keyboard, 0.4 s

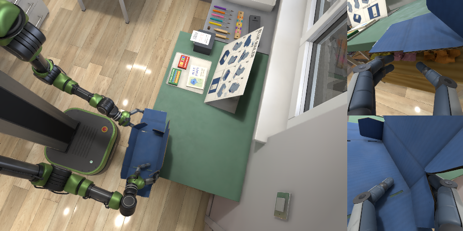R -69 1207 63, 68 47 57, 73 -35 -58, 48, tips 0 -33 146, 12 32 147, -12 33 147. L -134 1277 359, 92 37 10, -5 37 -93, 46, tips 0 32 145, 12 -31 147, -12 -31 147. Base. Camera 1995, 3 96 29, 100 -3 0

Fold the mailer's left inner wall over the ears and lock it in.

R> z25 middle 0 -1 -1 L> d1
